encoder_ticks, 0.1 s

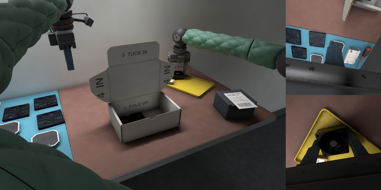R joints 94 10 -94 35 95 -91 43, 1089 -117 849, 1 0 -100, -30 -95 0, 66. L joints 119 48 -108 75 107 -98 -65, 891 449 1062, 0 -1 -100, -100 0 0, 0. Torso joints 463. Base. Camera 218 493 1317, 79 -36 -50, -42 -91 0
3123,2162,977,2451,3129,1017,2534,66,3407,2595,815,2897,3269,932,1303,0,463,0,0,2048

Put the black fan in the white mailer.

3123,2161,977,2448,3129,1016,2532,63,3407,2595,815,2897,3269,932,1303,0,463,0,0,2048
